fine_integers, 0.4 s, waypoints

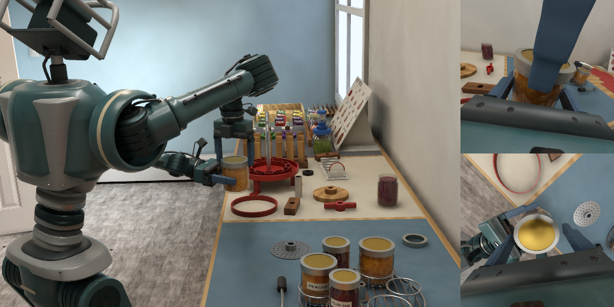R 496 -136 219, 0 0 -100, 12 -99 0, 98. L 499 -144 167, 25 -96 -9, -97 -26 1, 81. Base. Camera -719 -1131 699, 74 61 -28, 63 -78 -5
49633,-13596,21941,31340,1956,-34,9753,49881,-14353,16709,14749,-11299,13390,8121,0,0,0

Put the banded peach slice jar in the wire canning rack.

49695,-13599,21911,29170,11615,-31,7753,49892,-14363,16794,14615,-11361,13411,7124,-2,-4,-1
